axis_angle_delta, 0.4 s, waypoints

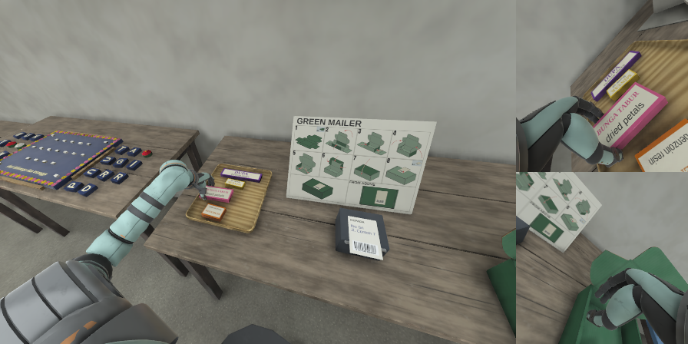R 453 -333 955, 14 -1 -99, 99 -6 14, 22, tips 13 22 104, 18 57 105, 4 57 105. L 435 490 820, 0 0 -100, -96 -29 0, 50, tips 13 -8 104, 18 -70 105, 3 -70 105. Base. Head 31 36. Camera 142 45 1357, 60 42 -68, 51 -86 -7

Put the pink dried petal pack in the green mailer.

right position: 0.0 0.0 0.0; rotation: -0.32 0.03 0.95 0.3; thumb: 0.0 0.0 0.0; index: 0.0 -0.1 0.0; middle: 0.0 0.0 0.0
left position: 0.6 -2.6 5.2; rotation: -0.98 -0.04 0.19 0.1; gripper: 3.6; thumb: 0.0 -1.1 -0.1; index: 0.0 0.7 0.0; middle: 0.0 0.4 0.0
base: 0.0 0.1 0.0
